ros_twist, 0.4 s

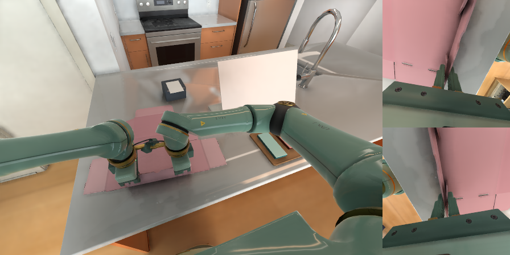R 369 -65 52, 1 0 -100, 100 -3 1, 10. L 383 80 52, 1 1 -100, -100 5 -1, 9. Base. Camera 125 -25 521, 65 -22 -73, -32 -95 0

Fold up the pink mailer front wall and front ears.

right_twist: {linear: {x: 0.011, y: 0.005, z: 0.008}, angular: {x: 0.00, y: -0.01, z: 0.01}}
right_gripper: {position: 0.051}
left_twist: {linear: {x: 0.010, y: 0.000, z: 0.007}, angular: {x: 0.00, y: 0.00, z: -0.02}}
left_gripper: {position: 0.050}
cmd_vel: {linear: {x: 0.000, y: 0.000}, angular: {z: 0.000}}
